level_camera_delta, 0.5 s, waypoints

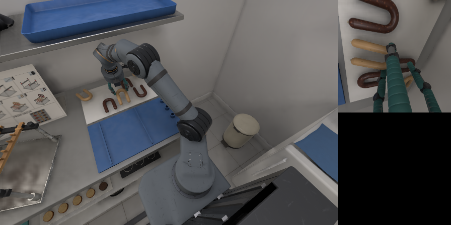R -309 601 629, -14 94 30, -99 -16 5, 74. Base. Camera 669, 0 81 59, 100 0 0

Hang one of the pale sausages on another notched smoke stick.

R510450410521500508496 B500500500
